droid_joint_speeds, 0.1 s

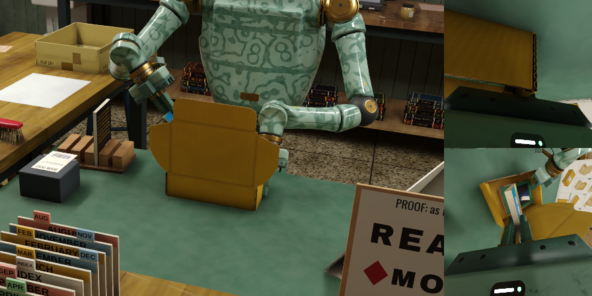R joints 46 26 -24 95 118 -123 82, 499 -136 205, -1 63 -78, 0 78 63, 10. L joints 34 25 -57 102 40 -96 86, 490 120 19, 51 1 -86, 0 100 0, 9. Torso joints 359. Base. Camera 2016 378 839, -88 -22 -41, -26 96 5

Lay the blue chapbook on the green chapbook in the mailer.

[-0.09, -0.52, -0.15, -0.08, -0.62, 0.23, -0.03, 1.00, -0.01, 0.00, 0.00, 0.00, -0.01, 0.00, 0.00, 1.00, 0.002, 0.000, 0.000, 0.00]
